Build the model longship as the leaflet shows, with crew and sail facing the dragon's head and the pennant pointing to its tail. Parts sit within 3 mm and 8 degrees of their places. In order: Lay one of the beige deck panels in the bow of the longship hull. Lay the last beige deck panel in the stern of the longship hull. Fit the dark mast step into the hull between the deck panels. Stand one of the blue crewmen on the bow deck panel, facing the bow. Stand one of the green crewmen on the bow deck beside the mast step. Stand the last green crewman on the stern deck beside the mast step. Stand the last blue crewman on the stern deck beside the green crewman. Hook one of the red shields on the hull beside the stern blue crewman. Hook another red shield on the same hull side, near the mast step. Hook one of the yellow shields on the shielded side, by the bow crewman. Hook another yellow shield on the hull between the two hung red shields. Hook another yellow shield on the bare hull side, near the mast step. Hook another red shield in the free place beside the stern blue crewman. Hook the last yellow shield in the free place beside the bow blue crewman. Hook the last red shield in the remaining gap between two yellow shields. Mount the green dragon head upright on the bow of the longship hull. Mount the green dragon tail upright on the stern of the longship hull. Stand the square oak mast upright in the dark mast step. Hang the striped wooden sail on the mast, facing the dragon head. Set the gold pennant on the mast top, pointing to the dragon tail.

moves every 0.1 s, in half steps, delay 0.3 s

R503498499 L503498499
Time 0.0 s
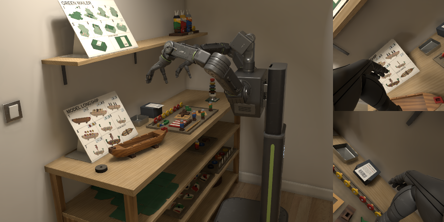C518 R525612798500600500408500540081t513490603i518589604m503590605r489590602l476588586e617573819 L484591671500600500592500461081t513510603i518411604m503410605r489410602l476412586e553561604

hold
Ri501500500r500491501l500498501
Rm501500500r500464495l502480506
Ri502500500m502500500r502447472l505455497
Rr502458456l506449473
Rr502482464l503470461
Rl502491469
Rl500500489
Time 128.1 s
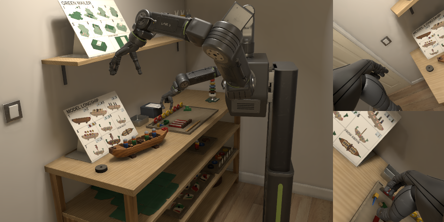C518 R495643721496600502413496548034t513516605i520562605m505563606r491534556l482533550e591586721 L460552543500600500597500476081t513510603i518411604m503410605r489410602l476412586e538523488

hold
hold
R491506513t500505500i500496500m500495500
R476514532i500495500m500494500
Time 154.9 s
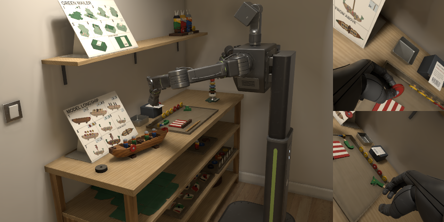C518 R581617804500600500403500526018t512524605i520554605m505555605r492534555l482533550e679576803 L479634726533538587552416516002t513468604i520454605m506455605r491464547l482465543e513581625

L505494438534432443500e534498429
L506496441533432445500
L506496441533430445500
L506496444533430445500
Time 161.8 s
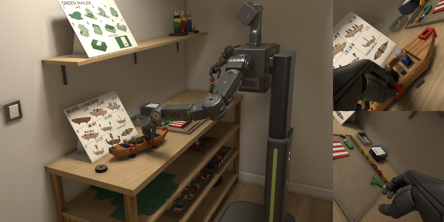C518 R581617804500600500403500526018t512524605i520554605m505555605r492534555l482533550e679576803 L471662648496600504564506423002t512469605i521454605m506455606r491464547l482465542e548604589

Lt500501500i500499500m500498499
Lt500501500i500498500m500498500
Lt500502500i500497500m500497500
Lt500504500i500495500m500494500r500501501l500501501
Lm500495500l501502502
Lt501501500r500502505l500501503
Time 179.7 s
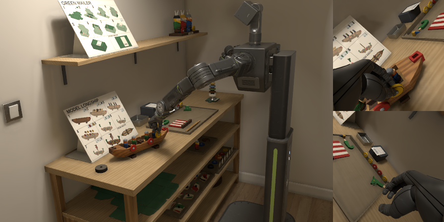C518 R581617804500600500403500526018t512524605i520554605m505555605r492534555l482533550e679575803 L481655657505599509567503426002t512467605i519453605m505453606r491464547l482465543e534569590

L503488499
hold
hold
hold
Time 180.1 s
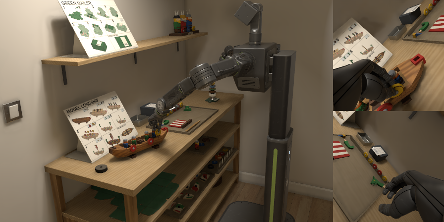C518 R581617804500600500403500526018t512524605i520554605m505555605r492534555l482533550e679575803 L481653657505599509567503426001t513467605i520452605m505453606r491464547l482465543e535569588

L500488500
L500480500
L502480501
L503488499500500500500
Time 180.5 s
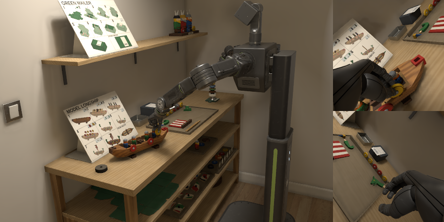C518 R581617804500600500403500526018t512524605i520554605m505555605r492534555l482533550e679575803 L481652657505599509567503426001t513467605i520452605m505453606r491464547l482465543e535569588

hold
hold
hold
L509500501506490492500
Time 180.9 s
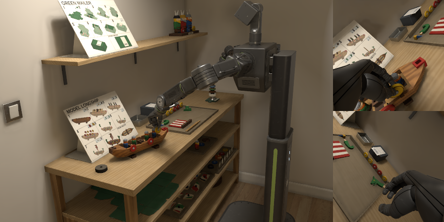C518 R581617804500600500403500526018t512524605i520554605m505555605r492534555l482533550e679575803 L481649657505600509568503426001t513467605i520452605m505453606r491464547l482465543e537569587

L514500505514480483500t502488496m499507497
L523500508522468471500
L528500509529458461500e513514492
L529500510534448453500e517516490
L530498509537440445500e518516488
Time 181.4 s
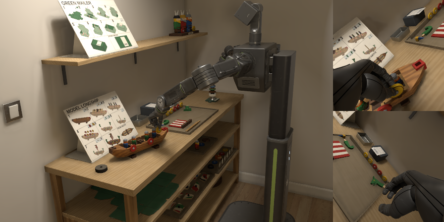C518 R581617804500600500403500526018t512524605i520554605m505555605r492534555l482533550e679575803 L483649658512598516575502433002t513467605i520452605m505453606r491464547l482465543e537570587

L526494508539436442500
L525490505539436439500
L521488502539434439500
L516488498539434439500e519502486
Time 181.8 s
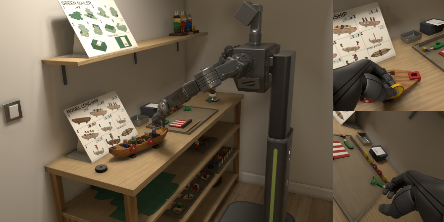C518 R581617804500600500403500526018t512524605i520554605m505555605r492534555l482533550e679575803 L489649661531585543591487461002t513467605i520452605m505453606r491464547l482465543e540573584

L509486494536434440500e519500486
L504486491536434440500e518498488
L502486487534434439500e522502486
L500484483534432439500t500487495m500506497e523502484
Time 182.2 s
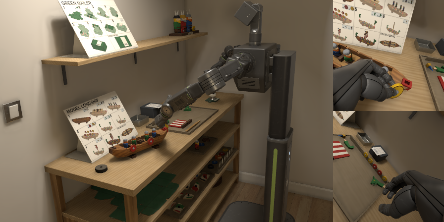C518 R581617804500600500403500526018t512524605i520554605m505555605r492534555l482533550e679575803 L491646662534559574590458492002t513467605i520452605m505453606r491464547l482465543e544573582

Re499498502 L497484479534432439500e522496486
L494484477533434440500
L492486473533434440500
L490486469534434439500
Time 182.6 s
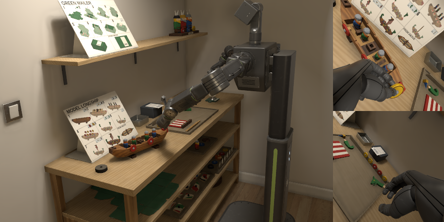C518 R581617804500600500403500526018t512524605i520554605m505555605r492534555l482533550e679574803 L490643660516531594567427513001t513467605i520452605m505453606r491464547l482465543e548574579

L489488466534432439500
L489490463534432439500
L490490462534432439500
L489492459534434439500
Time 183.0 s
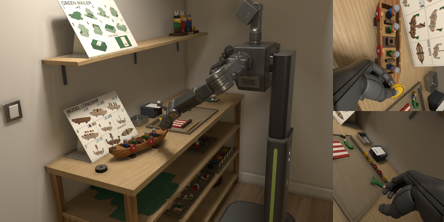C518 R581617804500600500403500526018t512524605i520554605m505555605r492534555l482533550e679574803 L487640655484511598530406516001t513467605i520453605m505453606r491464547l482465543e552573577

L489492459533434440500
L490492457533432440500
L492494458533432440500
L495494458536432440500
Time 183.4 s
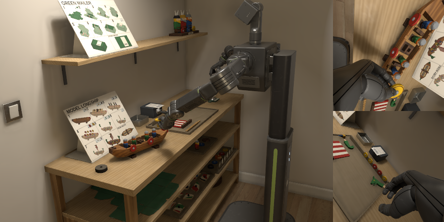C518 R581617804500600500403500526018t512524605i520554605m505555605r492534555l482533550e679574803 L484638648448505585490401499001t513467605i520453605m505453606r491464547l482465543e556571575

L498496460536432440500
L498496460536432440500
L500496464535432441500
L501496467535432441500
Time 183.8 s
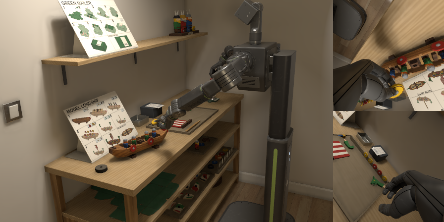C518 R581617804500600500403500526018t512524605i520554605m505555605r492534555l482533550e679574803 L482638640421514560461413469001t513467605i520453605m505453606r491464547l482465543e559568574

L505498472536430443500
L506498473536430443500
L507498478536430443500
L510496482536430443500
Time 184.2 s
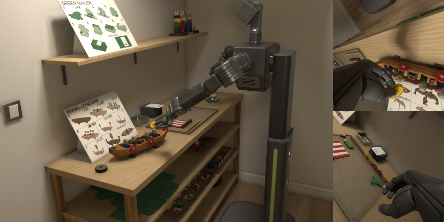C518 R581617804500600500403500526018t512524605i520554605m505555605r492534555l482533550e679574803 L481638633411535529455439435001t513467605i520453605m505453606r491464547l482465543e559562574

L512496489538430444500
L512498493538430444500
L513498499538430444500
L514498507537430445500
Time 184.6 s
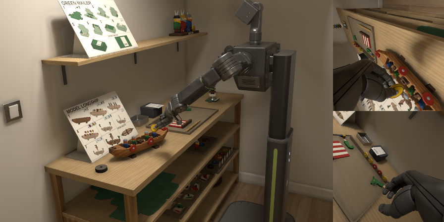C518 R581617804500600500403500526018t512524605i520554605m505555605r492534555l482533550e679574803 L483639629421561503473470409001t513467605i520453605m505453606r491464547l482465543e557556576

L515498513537430445500
L517500518535430444500
L516500523534432446500
L516502526532434449500
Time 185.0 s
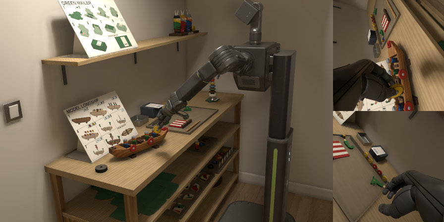C518 R581617804500600500403500526018t512524605i520554605m505555605r492534555l482533550e679574803 L485639629447585491509495400001t513467605i520453605m505453606r491464547l482465543e553549579

L515502525529442454500
L515502525526450462500
L511500519520460470500
L510500517516470477500
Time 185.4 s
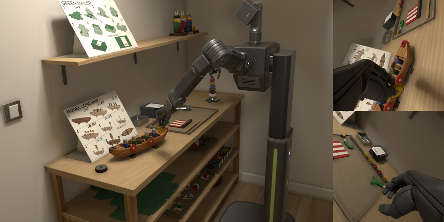C518 R581617804500600500403500526018t512524605i520554605m505555605r492534555l482533550e679574803 L489640633480598495547505412001t513467605i520453605m505453606r491464547l482465543e547543584

L508500510507482486500
L504500505
L502500501501498498500
hold
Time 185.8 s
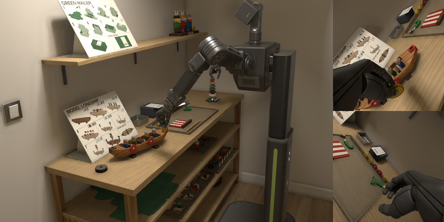C518 R581617804500600500403500526018t512524605i520554605m505555605r492534555l482533550e679574803 L491640637496600502565504424001t513467605i520453605m505453606r491464547l482465543e545542587

hold
B501499500
B508494501
B520486503
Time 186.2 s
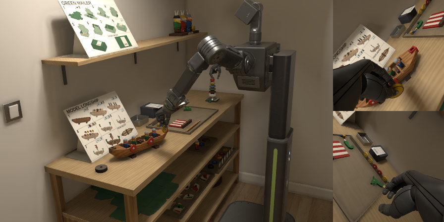C518 R581617804500600500403500526018t512524605i520554605m505555605r492534555l482533550e679574803 L491641637497600503566504425001t513467605i520453605m505453606r491464547l482465543e544542587

B533477504
B539473505
B537473505
B528480504
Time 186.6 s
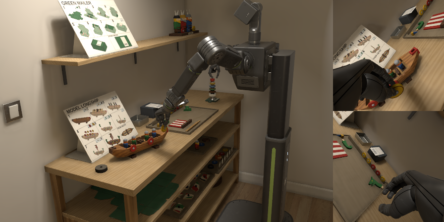C518 R578616810500600501403500525018t512524605i520554605m505555605r492534555l482533550e674574811 L488640642496600503566505425001t513467605i520453605m505453606r491464547l482465543e541542595

B515489502
hold
hold
hold
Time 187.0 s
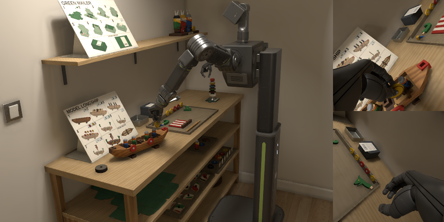C518 R568619827501600499403501524018t512524605i520554605m505555605r492534555l482533550e667574825 L481641658497600502567503426001t513467605i520453605m505453606r491464547l482465543e536542607

hold
hold
hold
hold
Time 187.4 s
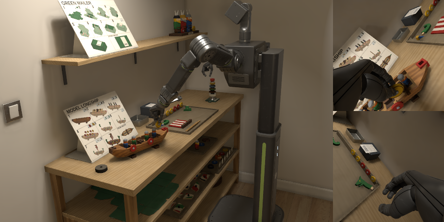C518 R570617823500600500403500524018t512524605i520554605m505555605r492534555l482533550e667574825 L482641655496600503567505426001t513467605i520453605m505453606r491464547l482465543e536542607

hold
hold
hold
hold
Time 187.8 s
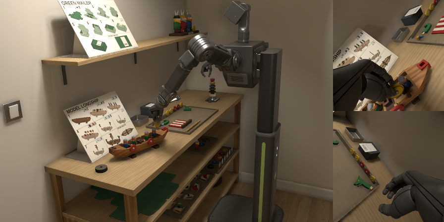C518 R569617825500600500403500524018t512524605i520554605m505555605r492534555l482533550e667574825 L482641656497600503567504426001t513467605i520453605m505453606r491464547l482465543e536542607

hold
Re500514500 L502518501500502500500
L502538501500504500500
L501560503499506497500
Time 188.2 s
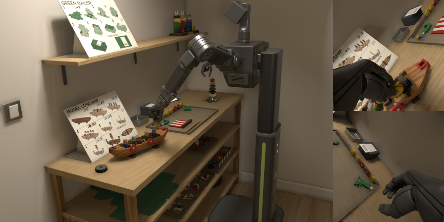C518 R569617825500600500403500524018t512524605i520554605m505555605r492534555l482533550e667574825 L482641656497600503567504426001t513467605i520453605m505453606r491464547l482465543e536542607

L499566502499506497500
L501562503
L502550501
L503528499
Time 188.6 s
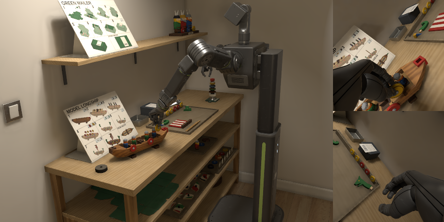C518 R569617825500600500403500524018t512524605i520554605m505555605r492534555l482533550e667576825 L482649657498600502565503424001t513467605i520453605m505453606r491464547l482465543e533549607

Lt500488496m500507496
hold
hold
hold
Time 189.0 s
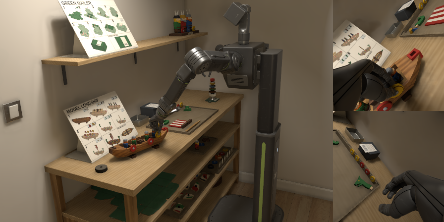C518 R569617825500600500403500524018t512524605i520554605m505555605r492534555l482533550e667576825 L482656657498600502564503423001t513467605i520453605m505453605r491464547l482465543e532555606

L500502500503500495500
L497504501507500490500
L494506501510500485500
L494506501513500485500
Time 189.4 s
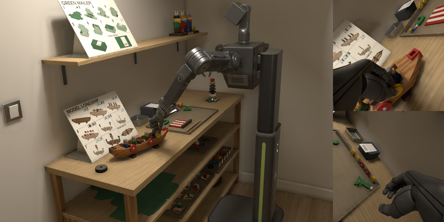C518 R569617825500600500403500524018t512524605i520554605m505555605r492534555l482533550e667576825 L482656657499600503564503424002t513467605i519453605m506454605r491464547l482465543e531555606

L497508501513500485500
L498510499512500486500
L498512496512500486500
L498514496512500489500
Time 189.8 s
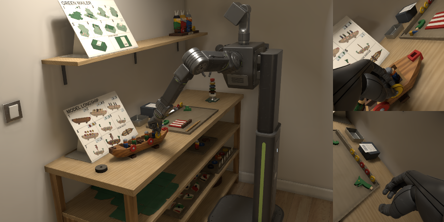C518 R569617825500600500403500524018t512524605i520554605m505555605r492534555l482533550e667576825 L481657657508599509564502424002t513468605i519453605m506454605r491464547l482465543e528556609

L499512497508500491500
L501510498
L501506498
L501504498
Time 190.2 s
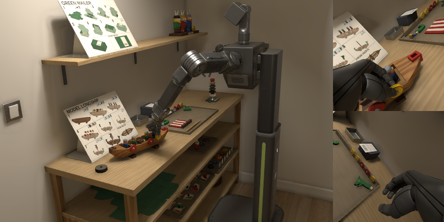C518 R569617825500600500403500524018t512524605i520554605m505555605r492534555l482533550e667576825 L480660657515598516565502424002t513468605i519453605m506454605r491464547l482465543e527560609

L499502497
L499500497501500503500
L503502499493500510500
L506502502485500519500
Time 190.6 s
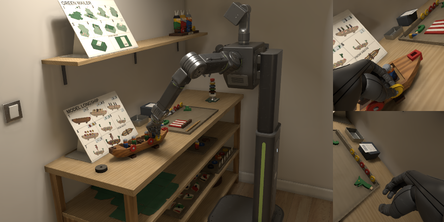C518 R569617825500600500403500524018t512524605i520554605m505555605r492534555l482533550e667576825 L480661657516597516565502424002t513468605i519453605m506454605r491464547l482465543e526561609

L508504506477500523500
L510504507476500525500
L507504504483500518500
hold
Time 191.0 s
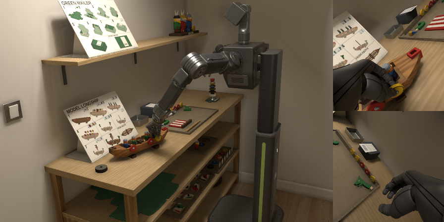C518 R569617825500600500403500524018t512524605i520554605m505555605r492534555l482533550e667576825 L481661657508599509564502424002t513468605i520453605m506454605r491464547l482465543e528560608

L503500499
hold
hold
R484504509t500499500i500501500m500501500 Lt500490497i500504499m499504498
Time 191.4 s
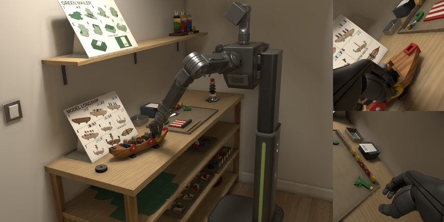C518 R569617825500600500403500524018t512524605i520554605m505555605r492534555l482533550e667576825 L481662657500600502564501423002t513468605i520453605m506454605r491464547l482465543e529560607

R466510518500502500500 Lt500497499i500501499m500501499
R438520531500504500500 Lt500501500i500499500m500499500
R417528538502508501500 Lt500501500
R397542541501510503500 Lt500502500i500498500m500498500
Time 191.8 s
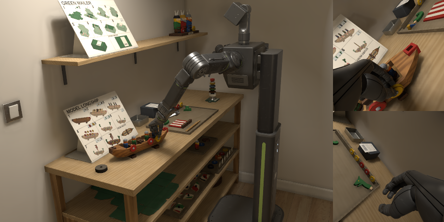C518 R567618826500600500403500525019t512523605i520555605m505555605r492534555l482533550e664574827 L481662657500600502564502423002t513468605i520453605m505453605r491464547l482465543e529560607

R382552543502512504500 Lt500502500i500497500m500498500
R375564539502514504500 Lt500506499i500495500m500496500r500501501l500500501
R373572530502516504500 L503496499t500504499i500497500m500496500l500501503
R381584516502516504500 L503484499i500499500r500501505
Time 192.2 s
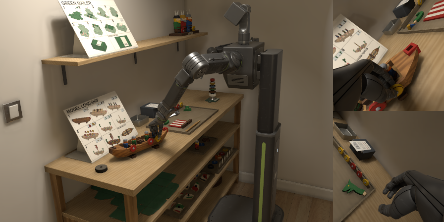C518 R550625833500600500405500530020t512523605i520555605m505556605r492534555l482533550e646566834 L481662657500600502564501423007t513470605i520450605m506451605r491464547l482465543e529560607

R390592503503518507500 L503466499501500503500m500499500r500501504l501501504
R413598482503518507500 L504442501506498506500l500500503
R439594469503518507500 L509428504513496513500t500499500r500500502
R468572469502514504500 L513434506515494517500l500500501
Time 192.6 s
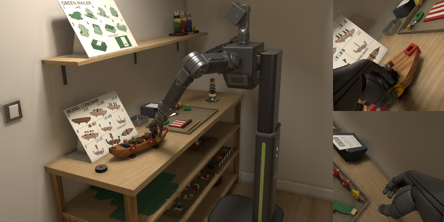C518 R529639837499600500408499539020t512523605i520555605m505556605r492534555l482533550e620566836 L481660657500600502564502423014t513474604i520448605m506448605r491466551l482466546e530559607

R488544475 L513452509515492520500r500500502l501500501
R500526483 L513468513515490520500
R503520485501502503500 L512474515517488518500r500500502
R503520488 L510474517517488518500l500501501
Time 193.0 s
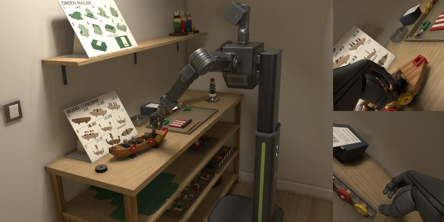C518 R520652833497600501412497546020t512523605i520555605m505556605r492534555l482533550e609574833 L482649658491599509566513426013t513473604i520448605m506448605r491466553l482466549e539556601

R503520488500504500500 L510474517517490518500
R503520488 L514460529514480519500r500500501e540530484
R506526487 L523428552509462518500e522504493
R508524488 L527402567502454508500e498480503
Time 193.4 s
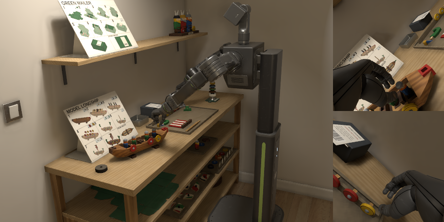C518 R520656830497600502412496548020t512523605i520555605m505556605r492534555l482533550e608576833 L483645661478596517569528433013t513473604i520448605m506448605r491466555l482467550e550565595

R508516496 L526398568489468488500e475466512
L524412565478490468500e455464520
L521428555475514459500e453470524
L517442546478530458500
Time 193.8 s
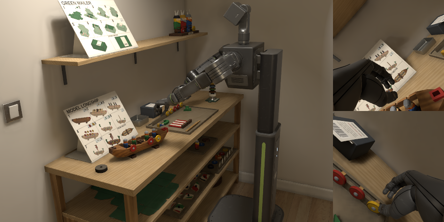C518 R521660828497600502413497549020t512523605i520555605m505556605r492534555l482533550e607579833 L486630671470594513580533450013t513473604i520448605m506448605r491466555l482467550e551563595

R501498498 L514454536485534466500
L511462527492532476500
L509476516497522486500
hold
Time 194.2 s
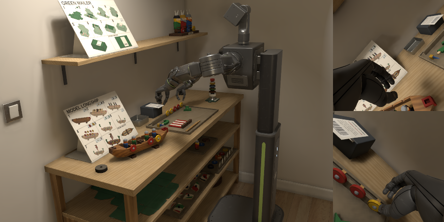C518 R521660829497600502413497549020t512523605i520555605m505556605r492534555l482533550e607579833 L489620679493600501578506438013t513473604i520448605m506448605r491466555l482467550e544560598

hold
hold
hold
hold
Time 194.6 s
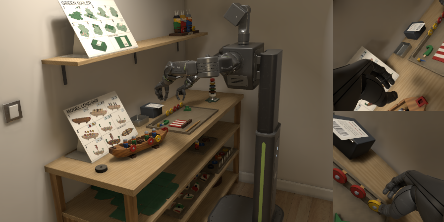C518 R521660828497600502413497549020t512523605i520555605m505556605r492534555l482533550e607579833 L490617681500600500572500430013t513473604i520448605m506448605r491466555l482467550e542561599

hold
R503500502
Re494498498
hold
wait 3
